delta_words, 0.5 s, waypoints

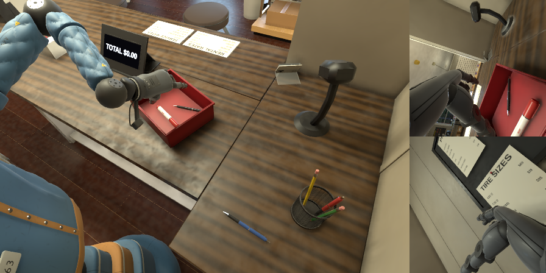R -28 299 -144, 58 -3 82, 75 -37 -54, 96, tips 17 -13 122, 29 106 123, 6 107 125, -18 107 121. L -158 500 552, -2 80 59, -88 27 -40, 71, tips 17 13 122, 29 -105 124, 6 -44 75, -13 -40 67. Camera 642, -6 81 59, 100 7 0

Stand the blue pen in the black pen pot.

R right 0 L right 30 near 60 tipnear 8 ccw 5 tipright 4 close 21t500487502i498519496m500500499r500501500
